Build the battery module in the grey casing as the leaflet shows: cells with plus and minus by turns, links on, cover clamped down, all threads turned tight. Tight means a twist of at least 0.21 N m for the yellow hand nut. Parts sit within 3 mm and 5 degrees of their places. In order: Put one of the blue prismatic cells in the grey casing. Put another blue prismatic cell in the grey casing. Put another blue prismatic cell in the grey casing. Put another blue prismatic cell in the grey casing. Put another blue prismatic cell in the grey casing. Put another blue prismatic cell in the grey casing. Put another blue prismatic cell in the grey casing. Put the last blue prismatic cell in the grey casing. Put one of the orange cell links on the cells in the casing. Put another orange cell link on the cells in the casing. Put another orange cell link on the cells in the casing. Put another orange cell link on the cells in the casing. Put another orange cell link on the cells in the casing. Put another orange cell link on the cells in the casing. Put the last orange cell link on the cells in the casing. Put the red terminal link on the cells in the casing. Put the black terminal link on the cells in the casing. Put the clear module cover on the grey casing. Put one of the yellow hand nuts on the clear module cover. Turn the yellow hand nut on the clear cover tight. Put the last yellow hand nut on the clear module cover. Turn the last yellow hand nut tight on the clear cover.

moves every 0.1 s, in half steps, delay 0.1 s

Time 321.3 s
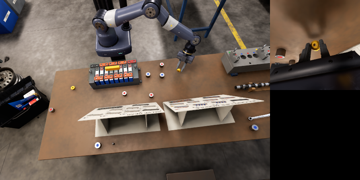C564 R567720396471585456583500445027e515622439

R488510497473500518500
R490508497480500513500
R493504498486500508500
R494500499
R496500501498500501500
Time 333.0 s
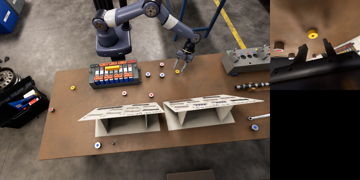C564 R564715394468581452583500444048e514620440

R498486501528500481500
R498486501528500481500
R498488501528500481500
R500488503529498482500
R498488501528498484500
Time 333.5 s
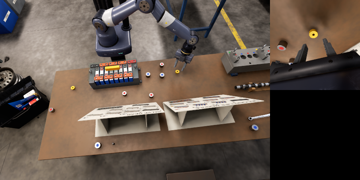C564 R564712394484596476583500445048e507609433

R498492501525500483500
R500500503522500483500
R498510501517500487500
R498518501511500494500
R498514501506500498500
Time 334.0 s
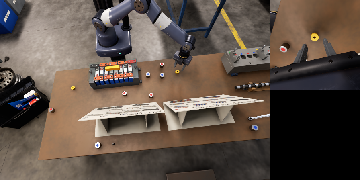C564 R565711395499600498584500445048e502605427

hold
hold
hold
R498512501
R500528503
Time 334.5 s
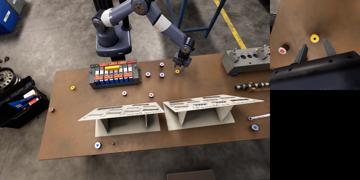C564 R565714395500600501584501445048e502606426

R500542503499502498500
R500548503
R497538502
R498526501
R498512501
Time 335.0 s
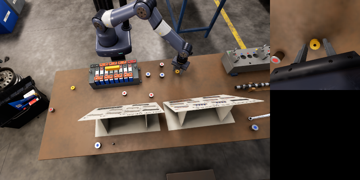C564 R565724395500600500583500444048e505612425

hold
hold
R498498501500500500460
R498498501500500500460
R497498500500500500460
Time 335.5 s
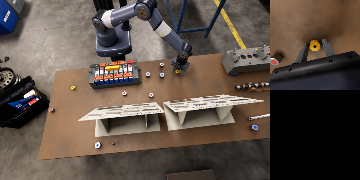C564 R565726395500600500583500444039e505613424

R497498500500500500465
hold
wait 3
R496486501
R491472502500498500500
R473456501500492500500
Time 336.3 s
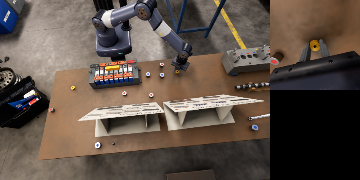C564 R565725395500600500583500444027e505612424

R452446499500488500500
R432442500500484500500
R417444501500480500500
R412450500500480500500
R412452500500480500500
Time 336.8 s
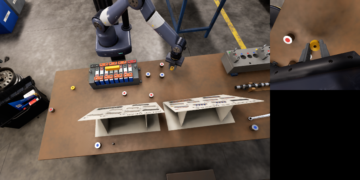C564 R550711395501600500590500455027e494596426

R410454501500478503500
R407454501500476503500
R409454500500478500500
R409454500500478500500
R409454500501478502500
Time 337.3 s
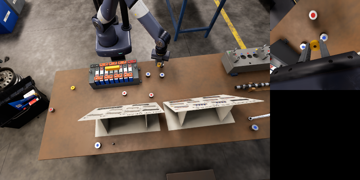C564 R526698395501600500597499475027e476580430

R410454498500478503500
R409454500498478501500
R410458501500480500500
R413464499501480502500
R419472499501480502500
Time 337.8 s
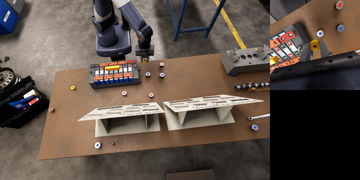C564 R501686394501600500600499496027e456569438

R440490501500486500500
R464506500498492501500
R484508499
R494502499500498500500
hold
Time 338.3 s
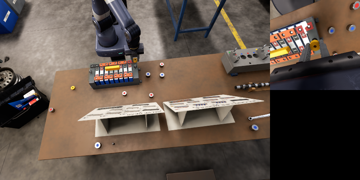C564 R488684394500600500600500507027e448567442

hold
hold
hold
R498500501
hold
R500500500
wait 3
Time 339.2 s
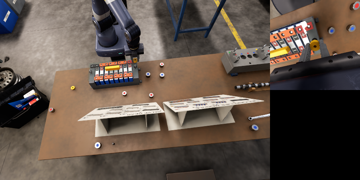C564 R488684394500600500600500508027e448567442

R495508494
R495518486
R495524486
R495524491498500501500
R496514495
R497504500
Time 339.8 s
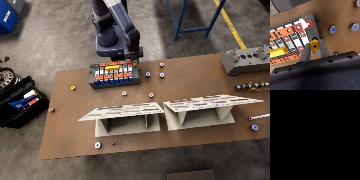C564 R487689391500600500600500508027e451568438

hold
hold
hold
R500504500
R500508500500502500500
R500508500
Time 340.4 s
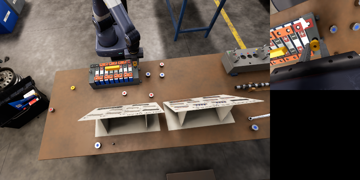C564 R487689391500600499600500508027e451569437

R498508501
R497510500
R497510500
R497510500
R498510501
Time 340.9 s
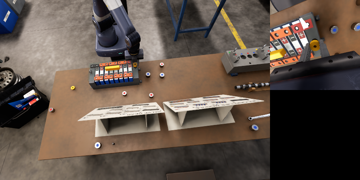C564 R487692391500600500600501507027e453569435

R500510500
R500510500
R498500501
R499500498
hold
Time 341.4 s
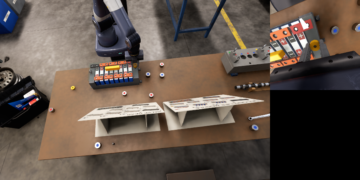C564 R487694391500600500600500507027e454570434

hold
hold
hold
R499500498499542498500
R499500498499586498500
R499500498500602500500
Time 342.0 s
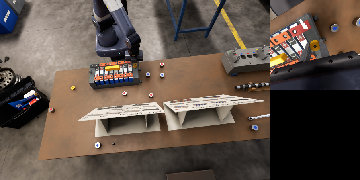C564 R487694391500600500600500495027e454570434

R499500498499602498500
R499500498499602498500
R499500498499604498500
R499500498499604498500
R499500498499604498500
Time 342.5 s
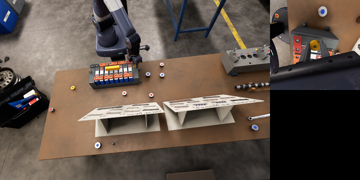C564 R487694391499600500544500410027e454570434

R499500498499604498500
R499500498499602498500
R499500498499602498500
R499500498499602498500
R497500500499604498500
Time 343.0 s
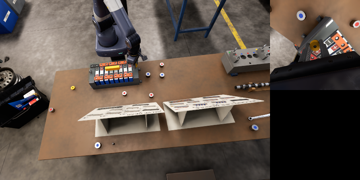C564 R487694391500600500459500409027e454570434

R497500500499602498500
R497500500497600500500
R499500498497602500500
R499500498499602498500
R499500498499602498500
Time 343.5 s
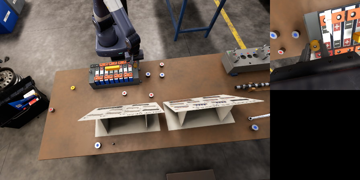C564 R487694391500600500400500493027e454570434

R499500498500602500500
R499500498500604500500
R499500498497604500500
R499500498499602498500
R499500498500602500500
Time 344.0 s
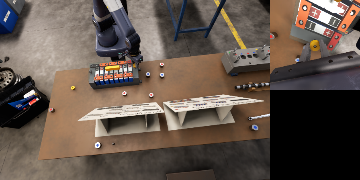C564 R487694391500600500431500572027e454570434

R499500498500602500500
R499500498499602498500
R499500498500602500500
R499500498500604500500
R499500498499596498500
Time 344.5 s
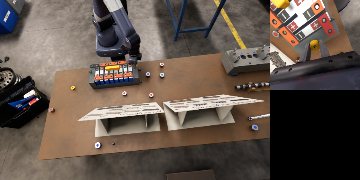C564 R487695391500600500521500598027e454570434

R499500498499558498500
R499500498500520500500
hold
hold
R499500498500454500510
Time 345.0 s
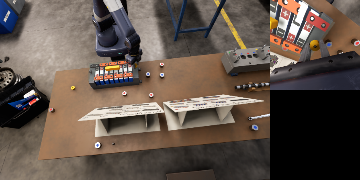C564 R487695391500600500563500578027e454570434

R499500498498406501509
R499500498500390500500
R498498501500392500500
R498498501500390500500
R498498501500390500500
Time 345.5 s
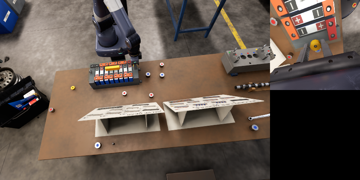C564 R487694391500600500481500598036e454570434

R498500501500392500500
R498500501500392500500
R498500501500392500500
R498498501500392500500
R497498500500392500500
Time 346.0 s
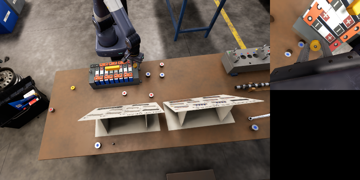C564 R487695391500600500406500534036e454570434

R497500500500390500500
R498500501500390500500
R498498501500390500500
R498498501498390501500
R497500500498392501500
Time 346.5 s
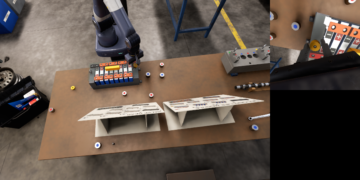C564 R487694391500600500423500436036e454570434

R498500501500392500500
R498500501500390500500
R498498501500390500500
R497498500500390500500
R497498500498392501500
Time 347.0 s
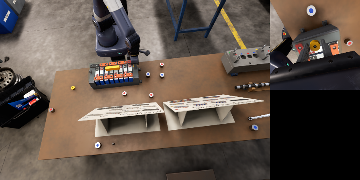C564 R487694391500600500517500401036e454570434

R498500501498390501500
R498500501500390500500
R498500501500392500500
R498498501500390500500
R498498501500390500500
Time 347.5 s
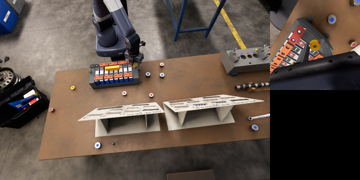C564 R487695391500600500593500464036e454570434

R499498498498390501500
R497500500498400501500
R498500501500436500500
hold
hold
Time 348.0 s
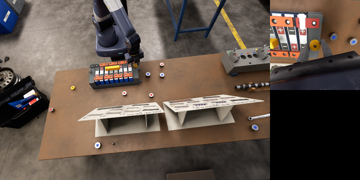C564 R487695391500600500591500541036e454570434

R498498501500500500500
R498500501500508500464
R497500500500546500500
R497500500500588500500
R498498501500606500500
R498498501499608498500
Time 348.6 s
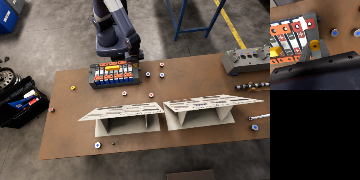C564 R487695391500600500598500519028e454570434

R498498501499608498500
R498498501500608500500
R500498500500610497500
R500498500500610497500
R500498500499610498500
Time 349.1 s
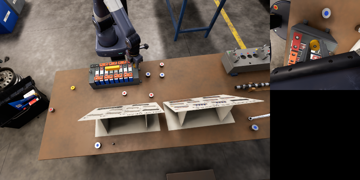C564 R487695391499600500567500425027e454570434

R500498500499610498500
R500498500499608498500
R500498500499608498500
R500498500499608498500
R499498498499610498500
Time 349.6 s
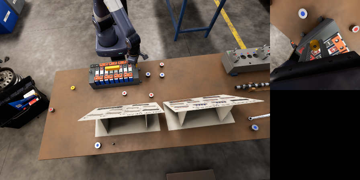C564 R487695391499600500470500405027e454570434

R499498498499610498500
R499498498499610498500
R499498498499608498500
R499498498499610498500
R499498498499610498500
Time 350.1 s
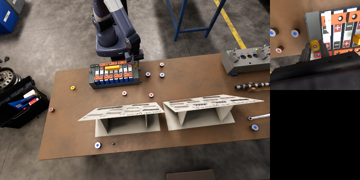C564 R487695392500600500403500478027e454570434

R499498498497608500500
R499498498497610500500
R499498498499610498500
R499498498499610498500
R499498498497610500500
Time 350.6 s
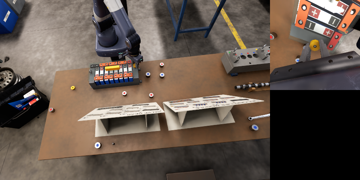C564 R487695391500600500440500580027e454570433

R497498500499610498500
R497498500499608498500
R497498500498610501500
R497498500500602500500
R497498500500566500500
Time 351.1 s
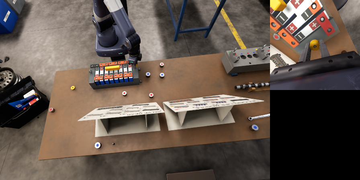C564 R487695391500600500538500593027e454570433

hold
hold
hold
R497498500498454501510
R497498500498408501509
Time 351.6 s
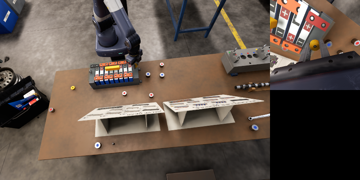C564 R487695391500600500563500578027e454570433

R497498500500392500500
R498500501500392500500
R498500501500392500500
R498500501500390500500
R498498501500390500500
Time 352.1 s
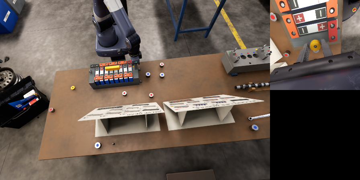C564 R487695391500600500472500596036e454570434

R498498501500392500500
R498500501500392500500
R497500500500392500500
R497500500500390500500
R498498501498390501500
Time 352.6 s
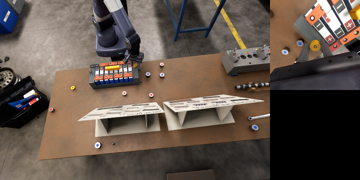C564 R487695391500600500403500525036e454570433

R498498501498392501500
R498498501500392500500
R497500500500392500500
R497500500500390500500
R498500501500390500500
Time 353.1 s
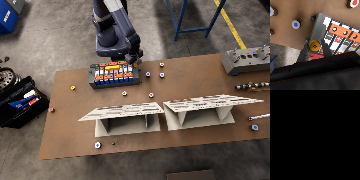C564 R487695391500600500430500429036e454570434

R498498501500392500500
R498498501498392501500
R499498498498390501500
R498500501500392500500
R498500501500392500500
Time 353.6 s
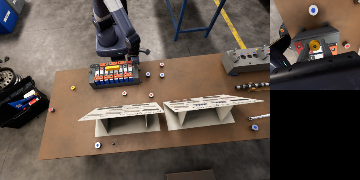C564 R487695391500600499527500404036e454570434

R498500501500390500500
R497498500498392501500
R497498500498392501500
R498498501500390500500
R498500501500390500500
